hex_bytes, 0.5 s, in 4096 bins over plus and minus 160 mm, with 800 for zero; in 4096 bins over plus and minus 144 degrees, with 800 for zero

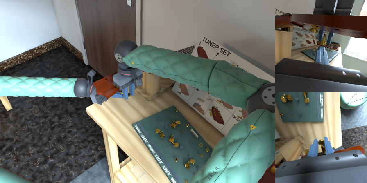R -42 753 730, 0 100 0, -75 0 -66, 21. L -76 784 755, 90 -18 -40, -41 0 -91, 0. Base. Camera 1719, -1 71 70, 100 1 0

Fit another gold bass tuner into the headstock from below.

8007F57787FF8017FCFF68B6804822800800800FFF800800800
